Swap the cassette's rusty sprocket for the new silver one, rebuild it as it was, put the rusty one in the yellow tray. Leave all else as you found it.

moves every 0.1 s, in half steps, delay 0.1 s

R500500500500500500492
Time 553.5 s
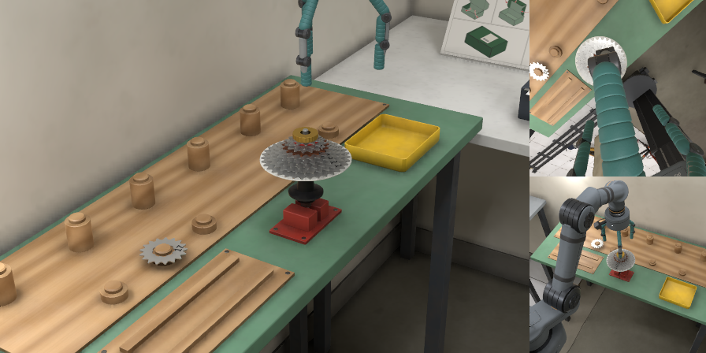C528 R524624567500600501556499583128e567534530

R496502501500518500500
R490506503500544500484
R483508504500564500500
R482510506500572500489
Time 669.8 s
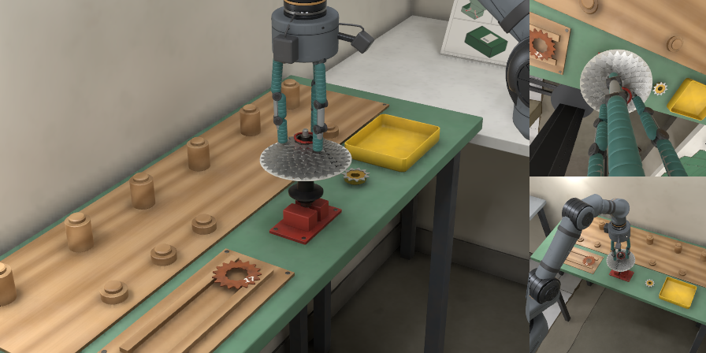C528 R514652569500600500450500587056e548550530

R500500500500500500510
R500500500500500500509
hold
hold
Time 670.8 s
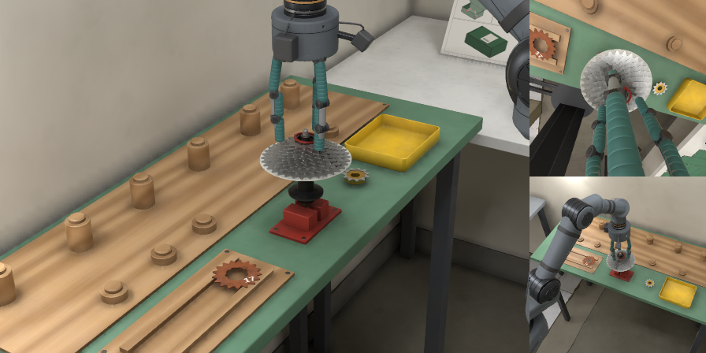C528 R514652569500600500450500587064e548549530

hold
R500500500500500500497
R500500500
R500502500500500500488
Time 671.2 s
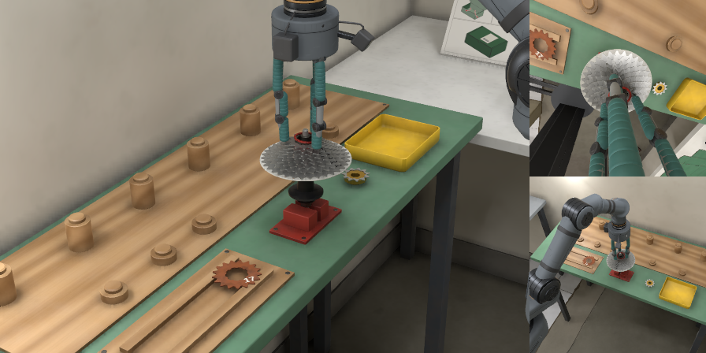C528 R514652569500600500450500587051e548549530

hold
hold
hold
hold
R500500500500500500497
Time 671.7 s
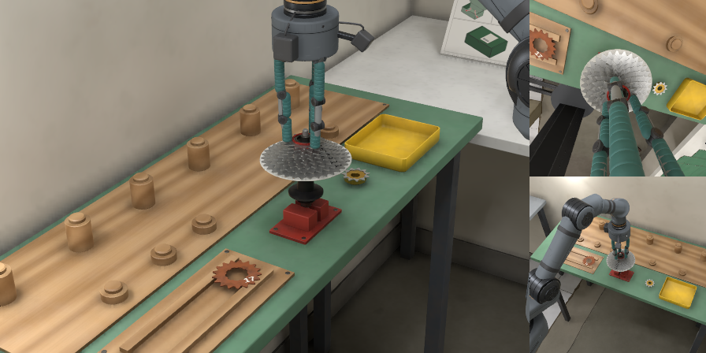C528 R514652569500600500450500587041e548549530

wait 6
R500500500500500500509
hold
hold
hold
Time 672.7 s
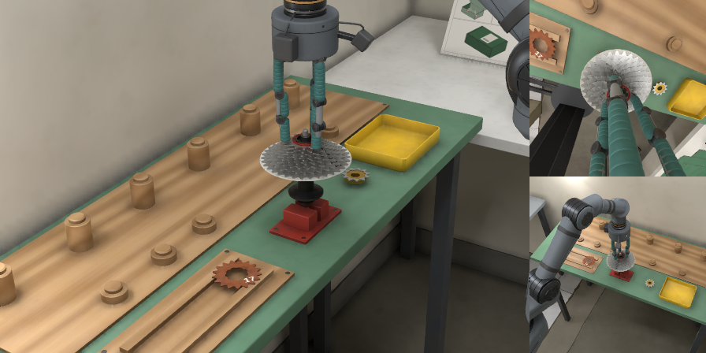C528 R514652569500600500450500587051e548549530

hold
hold
R500490500
R501478502
R506468508
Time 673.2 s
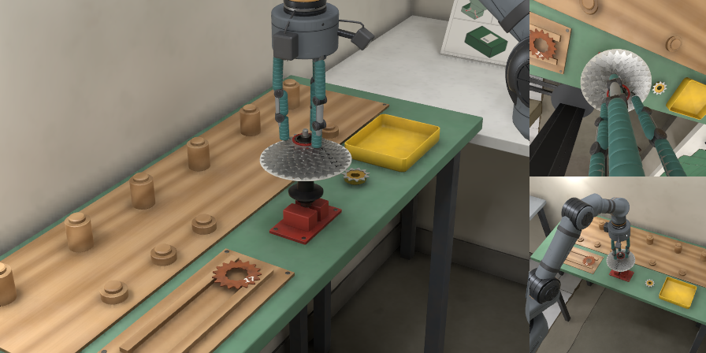C528 R514650569500600500450499587051e549548529

R514464520
R528474539499504498500
R542490556499510498504
R553502570498512501500
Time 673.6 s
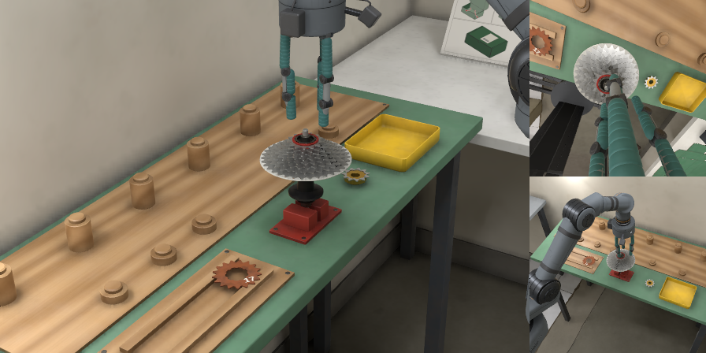C528 R520644577501600500453500588051e552549533

R559510579500512503506
R561524582500514500500
R556542578502516499503
R545566566502518499500
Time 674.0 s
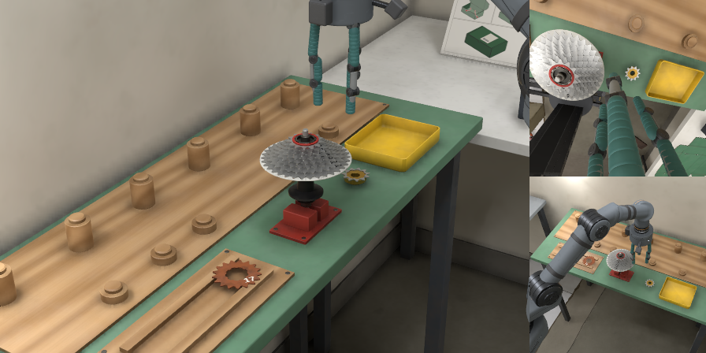C528 R532649594500600499463501593060e559559545

R536582550501518502500
R522594534503516500500
R511594519503514500503
R503584508503512500500
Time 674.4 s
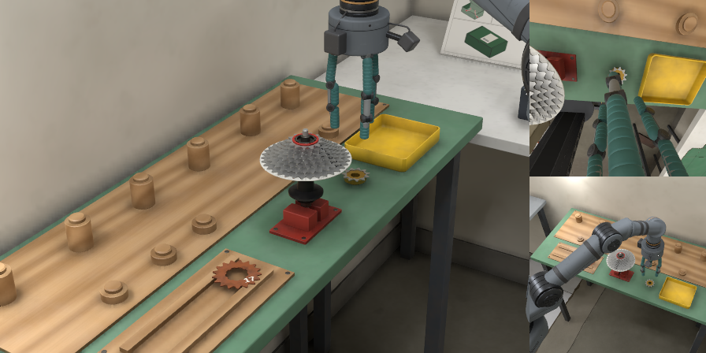C528 R538669602500600499475501597063e561574553

R498568504503508500500
R497546500503506500500
R498528501
R498512501
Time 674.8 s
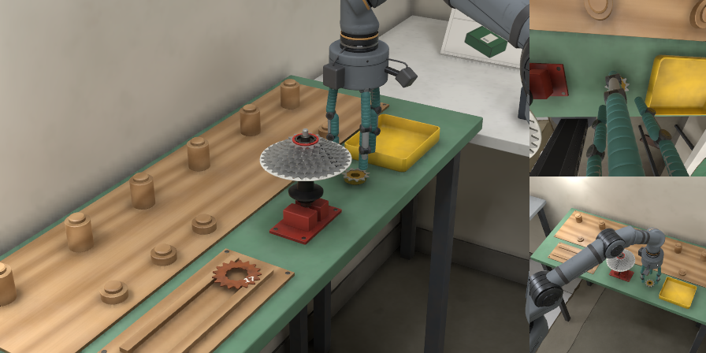C528 R538679602500600500480500598063e560579554

hold
R500500500500500500500
hold
R500500500
hold
R500506500
R500514500500500500497
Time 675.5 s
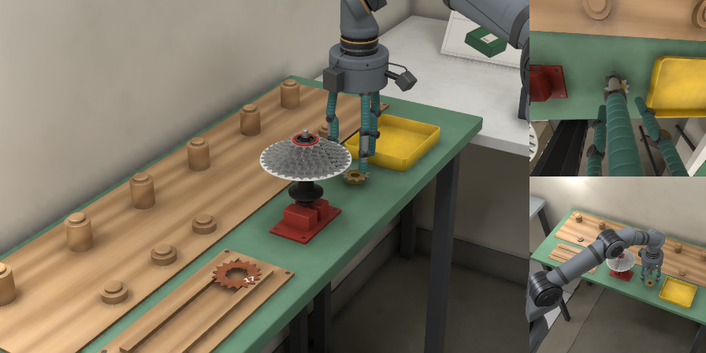C528 R538680603500600500480500598063e560580554

R500522500
R500528500500500500497
R500524500
R500516500
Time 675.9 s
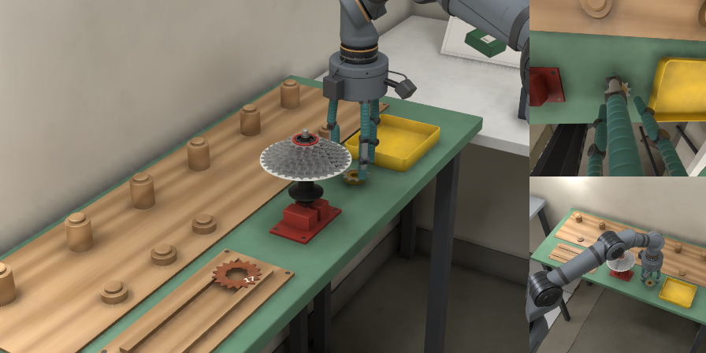C528 R538686602500600500480500598059e560585555

R500508500
hold
hold
R500500500500500500485
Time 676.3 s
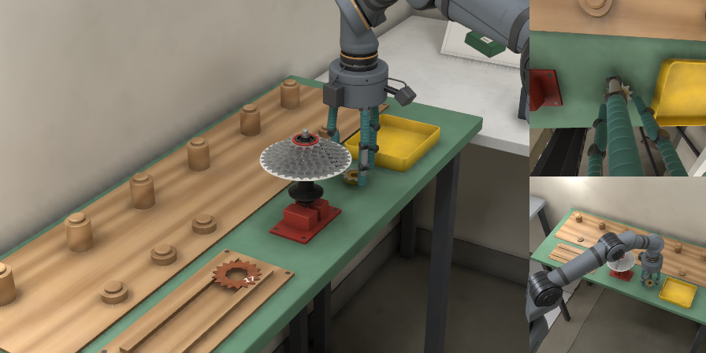C528 R538687602500600500480500598059e560585555

hold
hold
hold
hold
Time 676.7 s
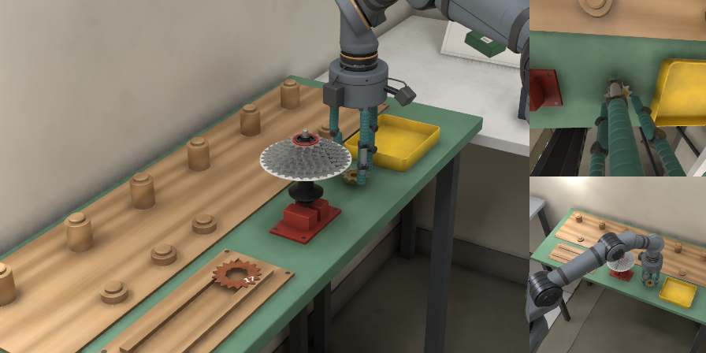C528 R538687602500600500480500598048e560585555

hold
R500500500500500500494
hold
hold
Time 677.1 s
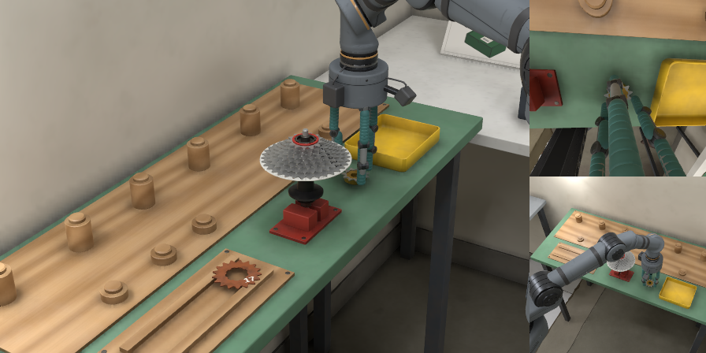C528 R538687602500600500480500598048e560585555

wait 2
R500490500
R500480500
R500462500
R502446499
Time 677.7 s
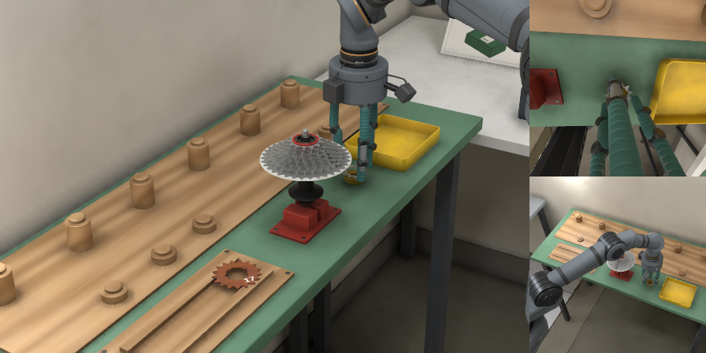C528 R538685603500600500480500598048e560583555

R500426497
R499412496
R493404490
R487404482
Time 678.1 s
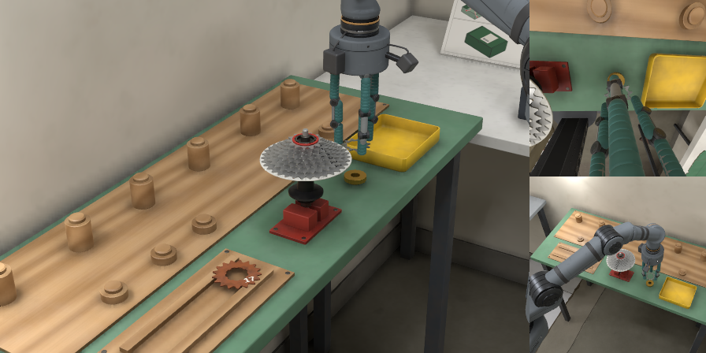C528 R538667602500600501480499598048e561569551

R476410466
R464422450
R454440435
R446458428
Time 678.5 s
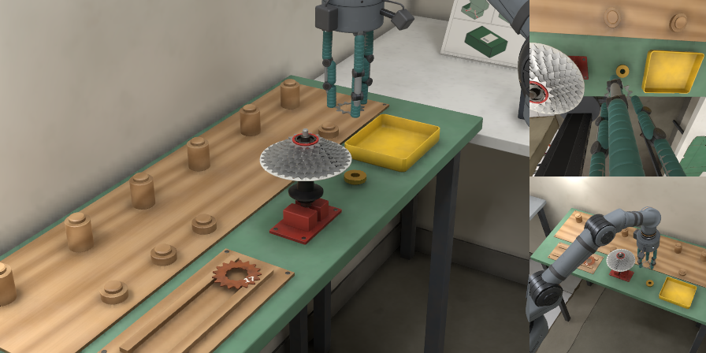C528 R532648594500600501480499598048e558556542

R441476421
R441492421
R446500428
R457506440
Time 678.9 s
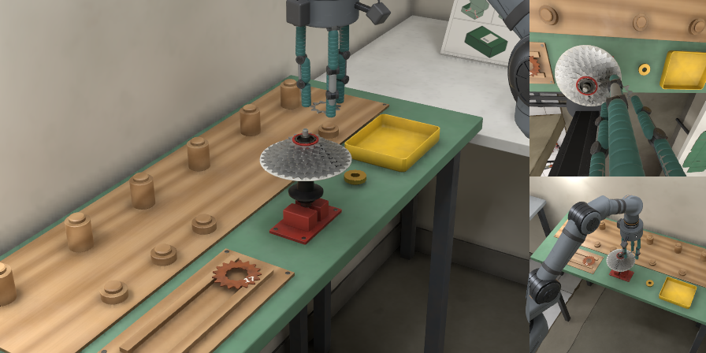C528 R521644579500600501480499598048e553549533

R471518459
R483530476
R490530490
R498522497
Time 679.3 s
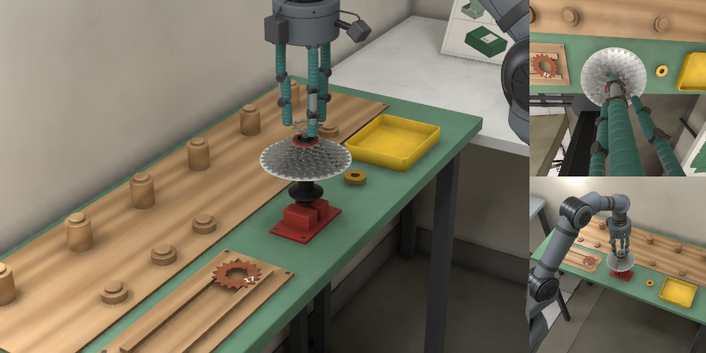C528 R514648569500600500480500598048e547548528

R500510500
R501502502
hold
hold
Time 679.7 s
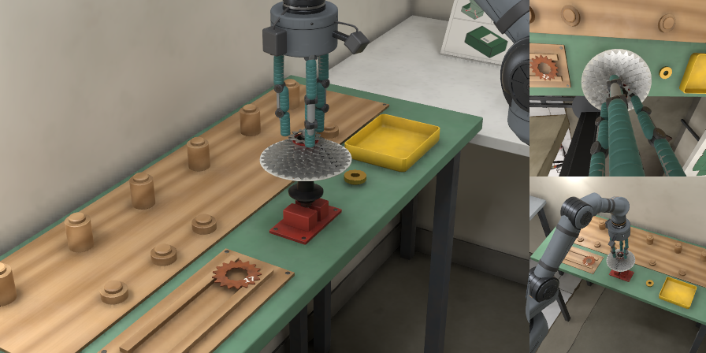C528 R514650569500600500480500598048e547549529

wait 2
R500502500
R500504500
R500504500
R502504499
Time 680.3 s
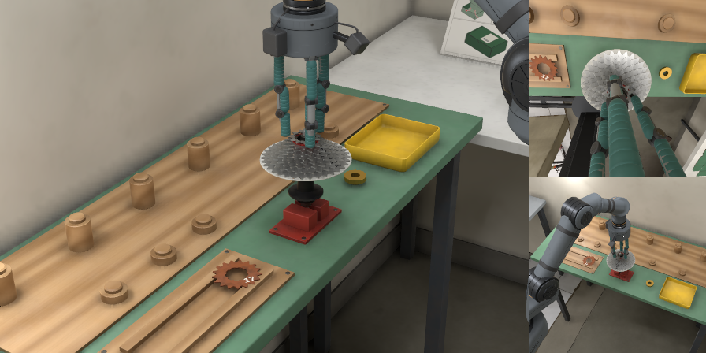C528 R514651569500600500480500598048e547549529

R502504499
R500504500
hold
hold
R500502500500500500510
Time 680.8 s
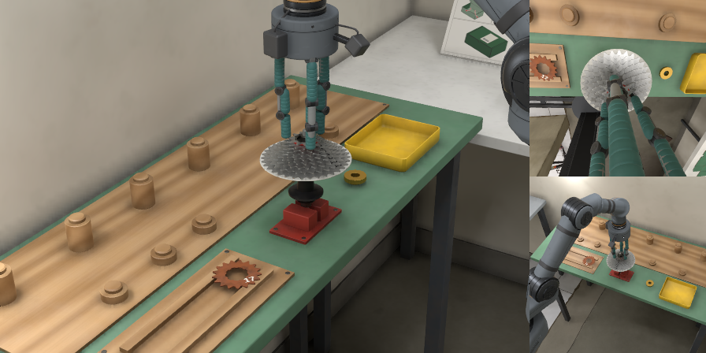C528 R514652569500600500480500598048e547549529

R500502500500500500509
hold
hold
hold
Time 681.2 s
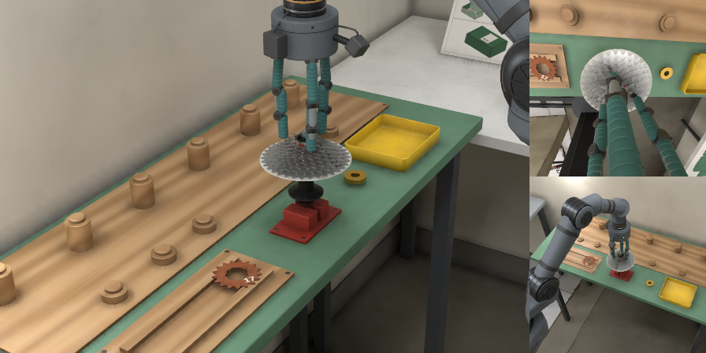C528 R514652569500600500480500598057e547549529

hold
R500492500
R501482502
R505470507
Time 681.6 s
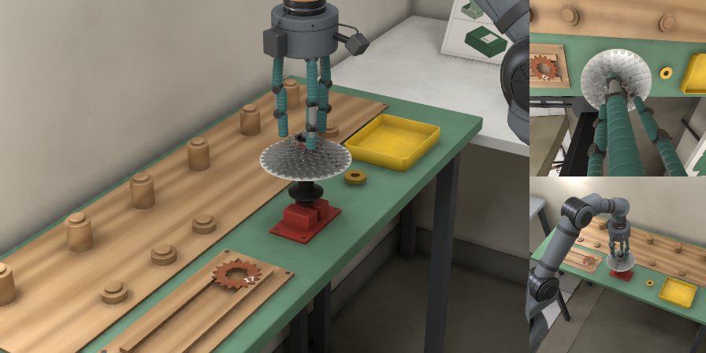C528 R514650569500600500480500598057e548548529

R510464515
R520472528500494500500
R530486538500486500500
R542498556500480500500
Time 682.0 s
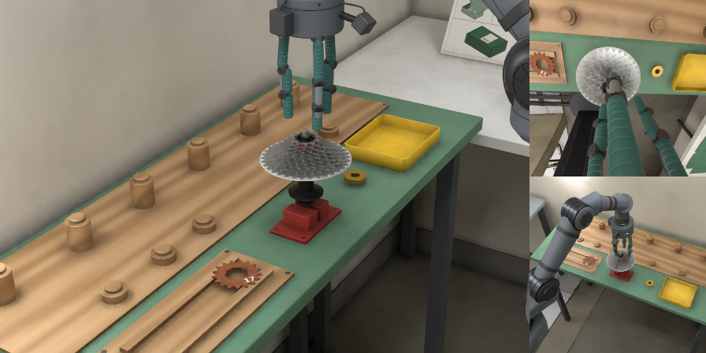C528 R518644575500600500475500597057e551548531

R550504570500478500500
R556512578500474500500
R556522575500470500500
R550540567500468500500
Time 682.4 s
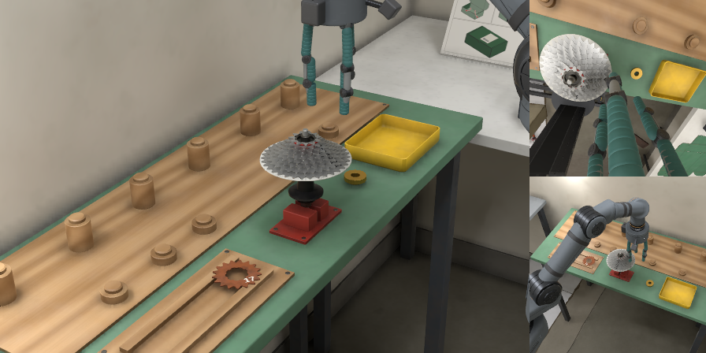C528 R530647591500600500456500590057e558556542

R542554559501468502500
R531570547501468502500
R522582534503468500497
R512590521503470500500
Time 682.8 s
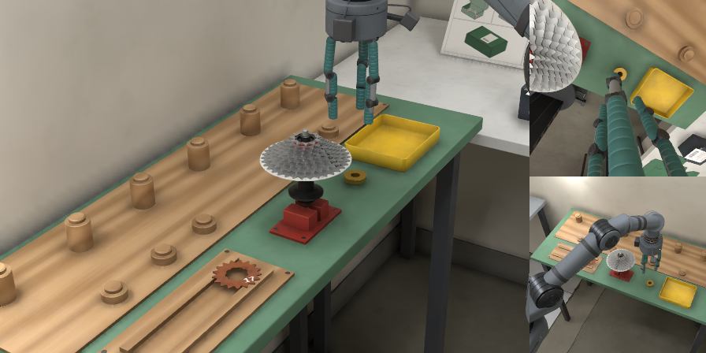C528 R537661601500600499435501576057e562569551

R505588511503474500500
R500574503503478500500
R496558501503484500500
R497540502501490502500
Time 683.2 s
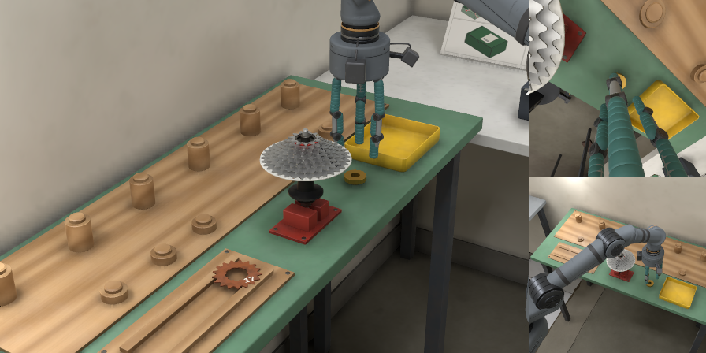C528 R538678602500600500423501564054e561579554

R498524501501494502500
R500510500
R500502500500498500500
hold
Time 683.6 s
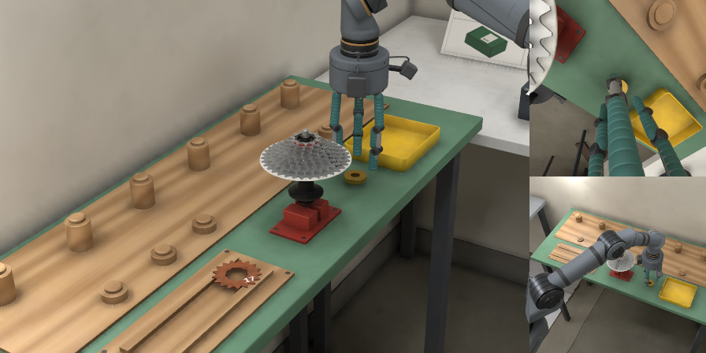C528 R538681602500600500421500562054e561581555

hold
R500508500
R500516500500500500496
R498524501
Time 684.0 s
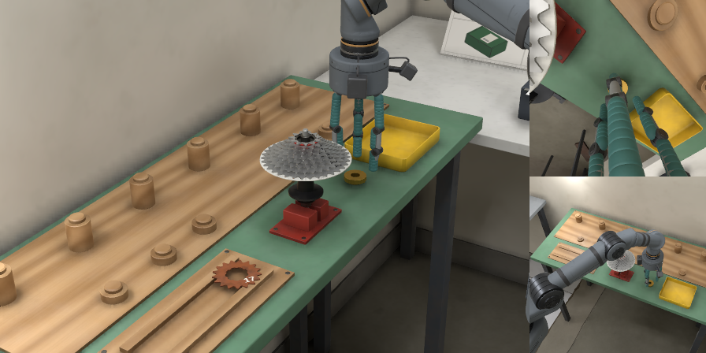C528 R538683602500600499421500562054e561583555

R498530501500500500496
R498526501
R498518501
R500510500
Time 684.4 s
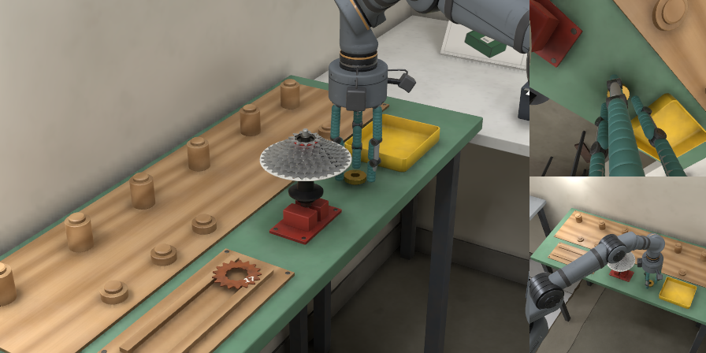C528 R538688603500600499421501562050e561587556

hold
hold
R500498500500500500485
hold
hold
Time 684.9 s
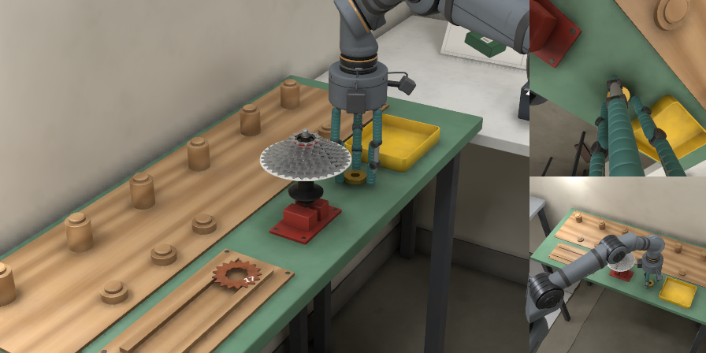C528 R538689603500600499421500562044e561588556

hold
hold
hold
R500500500500500500494
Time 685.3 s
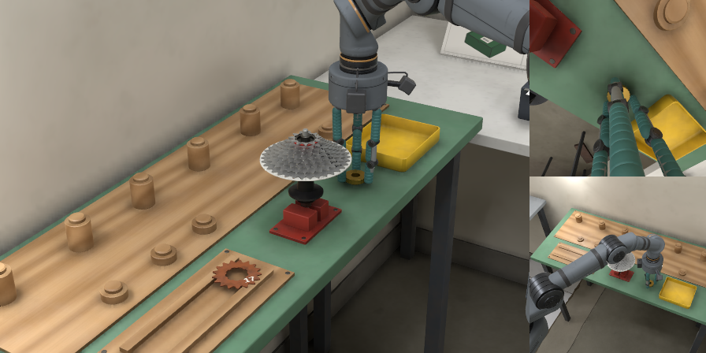C528 R538689603500600499421500562039e561587556

hold
hold
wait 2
R500490500
R500476500
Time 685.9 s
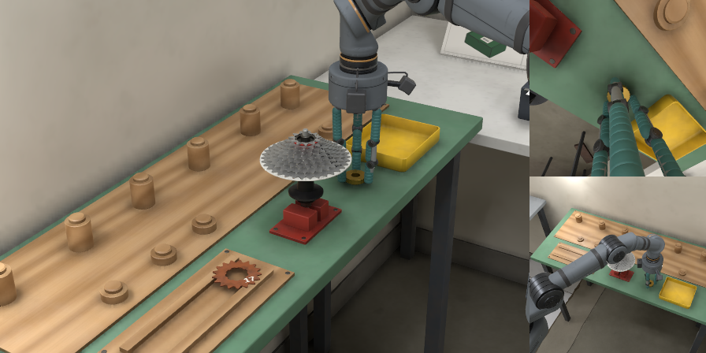C528 R538688603500600499421500562039e561587556

R500456500
R502436499500496500500
R500414497500490500500
R499400496500486500500
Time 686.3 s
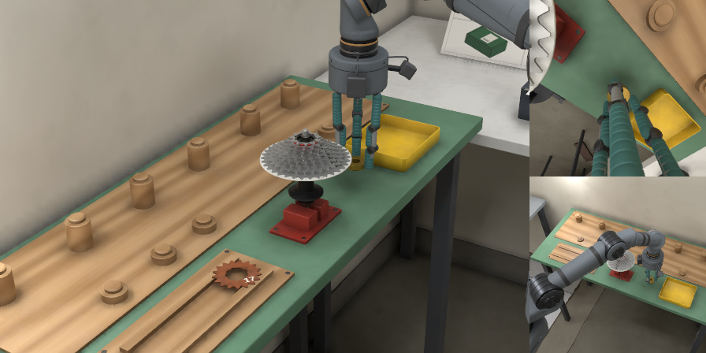C528 R538677603500600500420500560039e562576554

R497394492499484498500
R491394484499482498500
R478400469497480500500
R466410453497478500500
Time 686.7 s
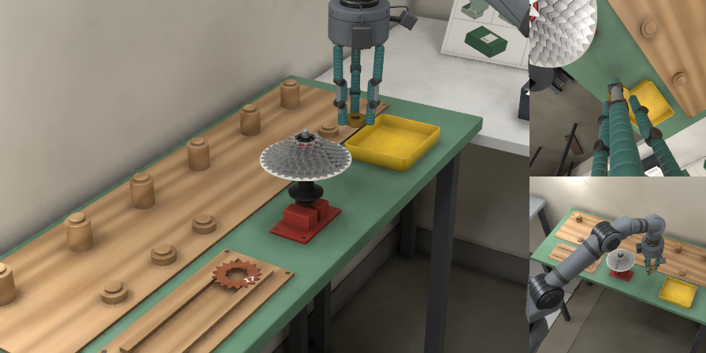C528 R537657601500600501414499551039e562566550

R454432435499478498500
R443452420499480498500
R436474413499482498500
R437490415499484498500
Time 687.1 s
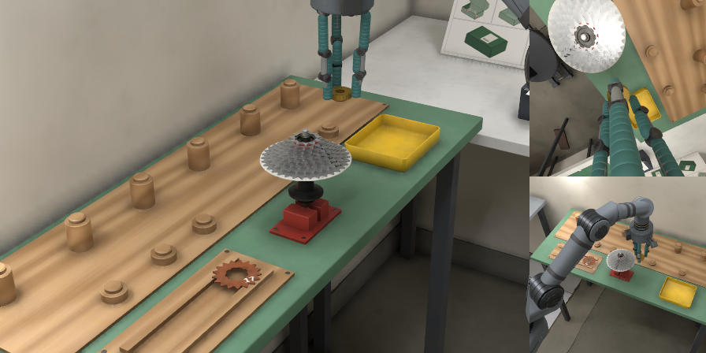C528 R526640586500600501406499535039e557550536

R445502426497484500500
R456508438498486501500
R471526459498488501500
R485538479500490500500
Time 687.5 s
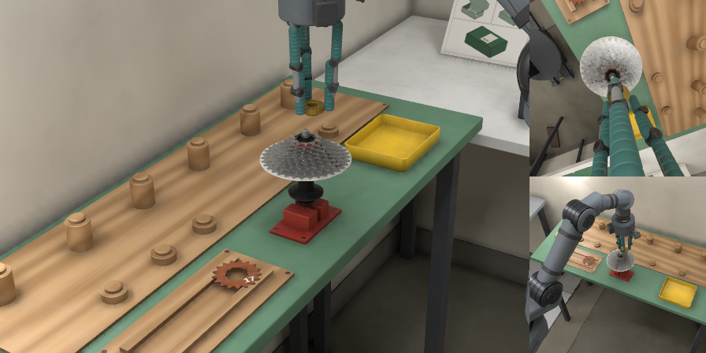C528 R515641571500600501403500524039e552547529

R494538492498494501500
R499526498498496501500
R501512502
hold
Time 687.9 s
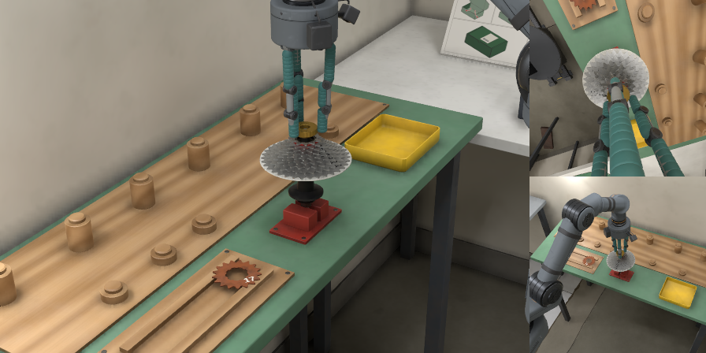C528 R514648569500600500402500520039e550549530

R500500500
hold
hold
R500502500
R500506500502498499500
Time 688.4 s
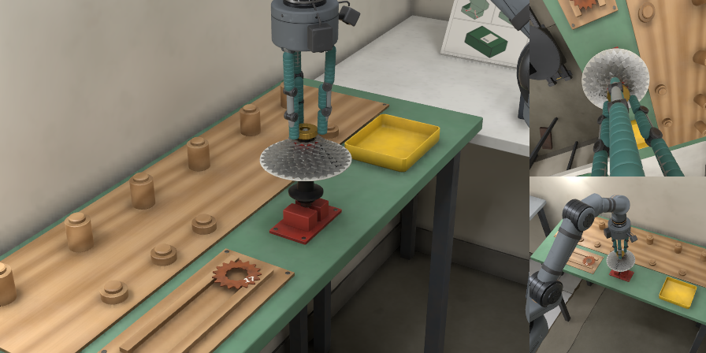C528 R514648569500600500402500520039e550549530

R500508500
R500506500500500500500
R500504500
R500506500500508500500
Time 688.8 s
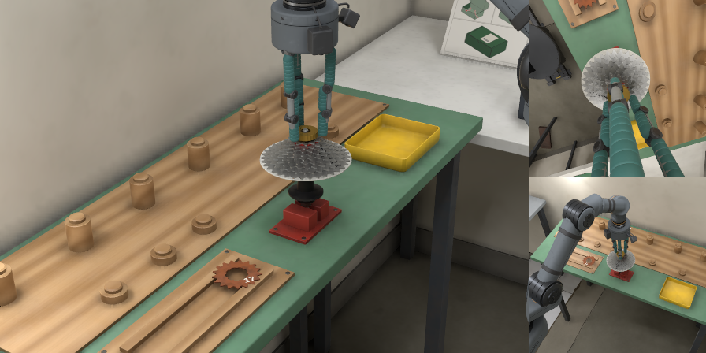C528 R514649569500600500402500519039e550549530

R500506500500546500500
R500506500500588500500
R500506500500606500500
R500506500499610498500
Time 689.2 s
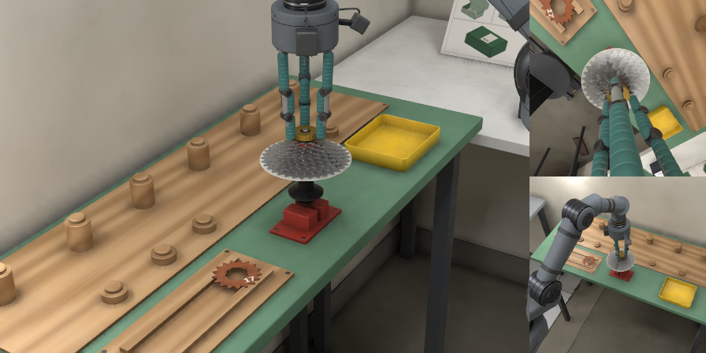C528 R514649569500600501426499567039e549549530

R500506500499612498500
R500506500500612500500
R500506500498610501500
R500506500498610501500
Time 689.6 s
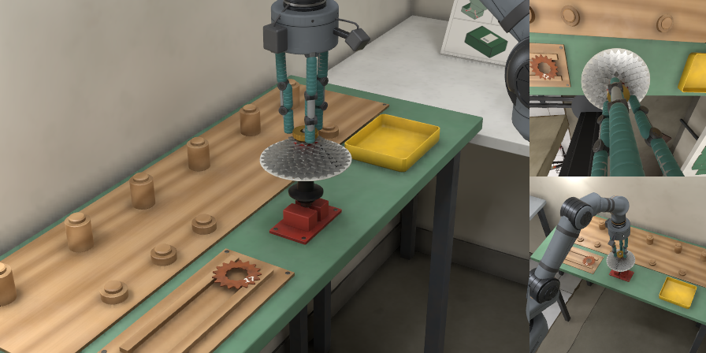C528 R514649569500600501500499600039e548548529

R500506500500612500500
R500506500499610498500
R500506500498610501500
R500506500500610500500
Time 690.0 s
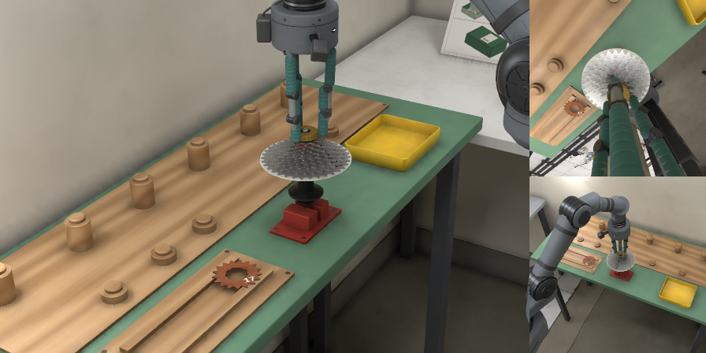C528 R514649569500600501574500567039e546548528

R500506500499610498500
R500506500498612501500
R500506500500612500500
R500506500499612498500
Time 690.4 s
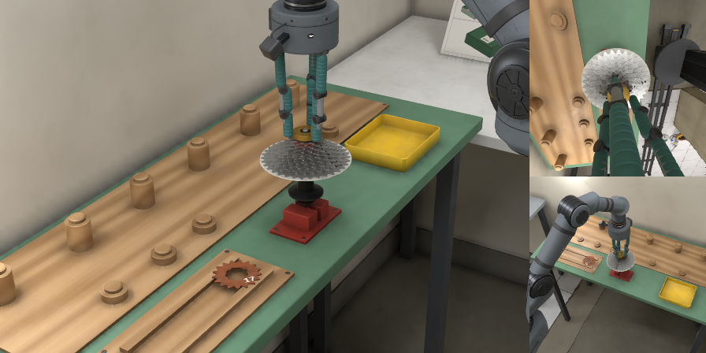C528 R514649569500600501600500490039e545549526

R500506500500610500500
R500506500500610500500
R500506500498610501500
R500506500500612500500
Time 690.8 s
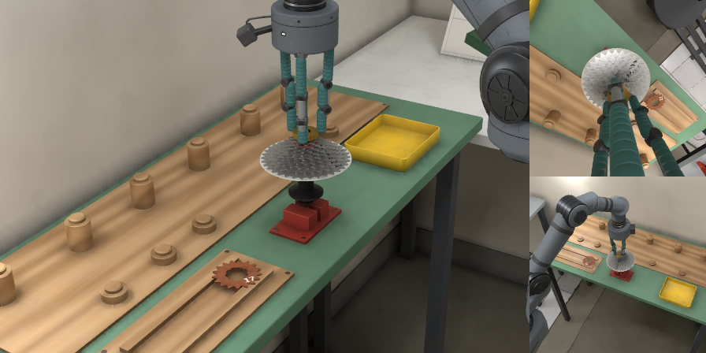C528 R514649569500600501560501420039e543549525

R500506500499612498500
R500506500497610500500
R500506500500610500500
R500506500500602500500
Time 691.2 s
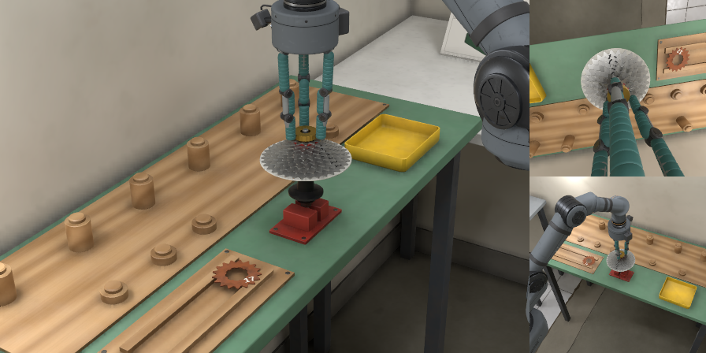C528 R514649569500600500481500402039e542551523

R500506500500564500500
R500506500499524498500
hold
hold
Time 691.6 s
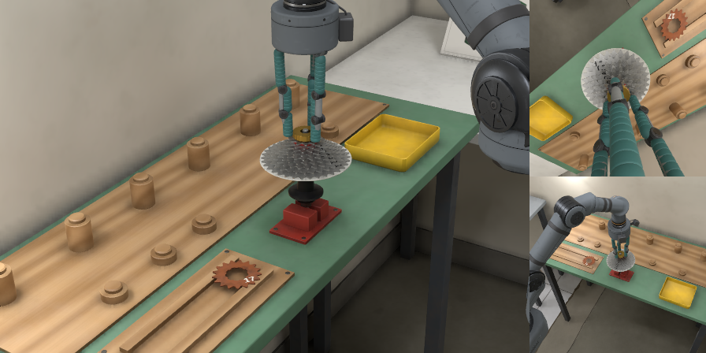C528 R514650569500600500454500411039e542551523

R498500501500500500500
hold
hold
hold
R498500501500500500510
